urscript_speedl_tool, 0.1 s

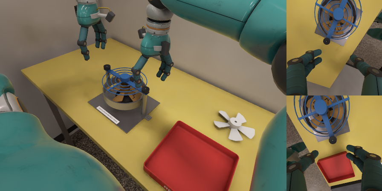R 46 294 398, 0 100 -1, 83 0 56, 72, tips 0 -50 146, 12 39 147, -12 39 147. L -156 268 518, 0 100 0, -29 0 -96, 73, tips 0 50 146, 12 -40 147, -12 -40 147. Base. Camera 488, 4 68 73, 100 -7 0

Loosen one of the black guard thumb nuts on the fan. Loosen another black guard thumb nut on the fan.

speedl(in_tool([0.047, -0.025, 0.022, 0.00, 0.03, 1.98]), a=5) # right
rq_move(147) # right
set_thumb([0.000, 0.025, 0.000]) # right
set_index([0.000, -0.028, 0.000]) # right
set_middle([0.000, -0.028, 0.000]) # right
speedl(in_tool([0.047, -0.096, 0.072, 0.00, 0.04, 0.91]), a=5) # left
rq_move(145) # left
set_thumb([0.000, -0.025, 0.000]) # left
set_index([0.000, 0.032, 0.000]) # left
set_middle([0.000, 0.032, 0.000]) # left
set_base([0.000, 0.000, 0.00])
